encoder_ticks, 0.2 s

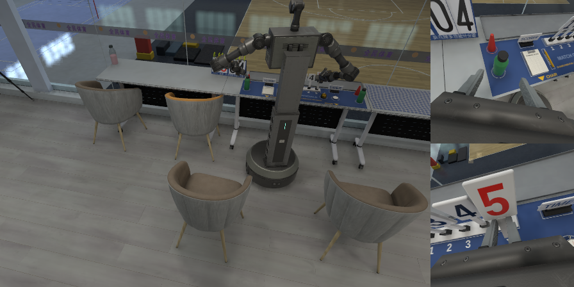R joints -23 46 -21 105 13 -39 53, 393 -464 882, 68 -18 -70, -26 -97 0, 19. L joints -2 61 -33 114 -24 -18 50, 420 312 962, 53 -47 -71, -66 -75 0, 78. Torso joints 944. Base. Camera -2038 689 2269, 74 -3 -67, -4 -100 0
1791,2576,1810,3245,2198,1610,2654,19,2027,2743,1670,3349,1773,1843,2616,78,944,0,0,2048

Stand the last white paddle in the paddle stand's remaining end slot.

1790,2564,1806,3235,2232,1633,2626,8,2026,2744,1671,3350,1773,1843,2616,78,944,0,0,2048
